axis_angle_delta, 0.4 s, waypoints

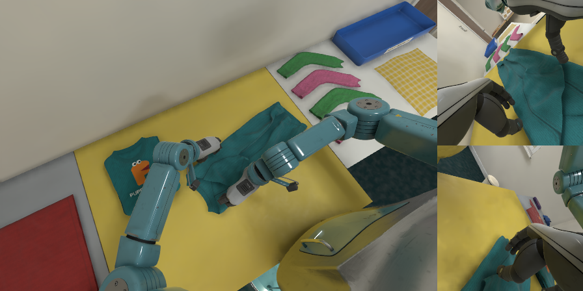R 356 163 56, 23 5 -97, -21 98 0, 35, tips 16 22 124, 21 71 125, 4 73 125. L 506 174 56, 9 2 -100, -21 98 0, 33, tips 16 -24 124, 21 -71 125, 4 -73 125. Base. Camera 281 262 722, 33 -19 -92, -48 -88 0

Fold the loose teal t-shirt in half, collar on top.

right position: -0.7 3.9 -1.1; rotation: -0.17 0.99 -0.01 5.6; gripper: 3.8; thumb: 0.0 -0.2 0.0; index: 0.0 0.3 0.0; middle: 0.0 0.1 0.0
left position: -1.5 6.0 -1.1; rotation: 0.45 -0.89 0.00 0.7; gripper: 3.8; thumb: -0.1 0.4 0.1; index: 0.0 -0.2 0.1; middle: 0.0 0.0 0.1
base: 0.0 0.0 0.0
